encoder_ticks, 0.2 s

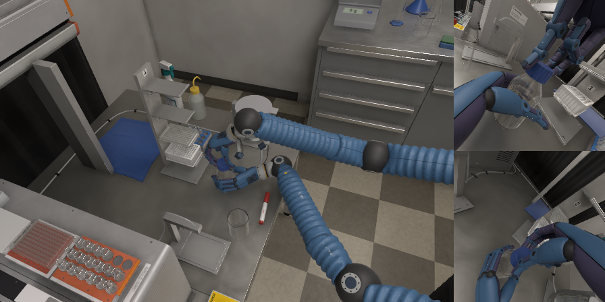R joints 73 15 -34 68 29 -84 19, 1013 -174 144, -1 -1 -100, 100 9 -1, 45, tips 15 7 144, 24 67 142, 6 67 143, -9 32 65. L joints 74 -13 -71 43 -23 -81 172, 1041 -198 58, 96 -15 -26, -15 -99 0, 58, tips 15 -3 145, 22 -83 142, 6 -70 143, -10 -85 138. Torso joints 227. Camera 644 476 1016, 32 -60 -74, -92 -39 -8
2882,2224,1662,2823,2381,1090,2263,45,15,7,144,24,67,142,6,67,143,-9,32,65,2884,1902,1240,2537,1782,1125,4005,58,15,-3,145,22,-83,142,6,-70,143,-10,-85,138,227

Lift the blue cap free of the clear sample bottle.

2894,2233,1687,2768,2580,1130,1935,30,16,43,144,22,49,136,5,46,134,-9,33,62,2884,1903,1241,2538,1784,1127,4004,43,15,-27,146,22,-71,142,5,-51,137,-10,-82,138,227
